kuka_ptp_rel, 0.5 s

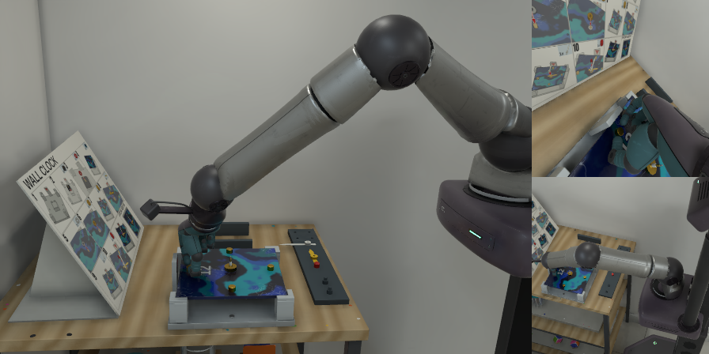R joints -25 66 -36 80 -8 35 91, 632 -89 896, 0 -1 -100, 25 -97 1, 12, tips 18 27 107, 18 63 108, 6 44 64, -10 42 56, -22 42 51. Torso joints 775. Base. Camera 599 789 1352, -12 -95 -28, -99 11 4

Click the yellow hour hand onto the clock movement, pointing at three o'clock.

PTP_REL {A1 8.34, A2 -15.38, A3 5.45, A4 24.67, A5 -16.49, A6 -36.11, A7 -25.90}
SET_thumb({thumb_x 0.0, thumb_y 2.9, thumb_z -1.1})
SET_index({index_x -1.0, index_y -0.5, index_z 0.0})
SET_middle({middle_x 0.0, middle_y -0.1, middle_z 6.5})
SET_ring({ring_x 0.1, ring_y 0.8, ring_z 6.8})
SET_little({little_x 0.2, little_y -0.5, little_z 4.9})
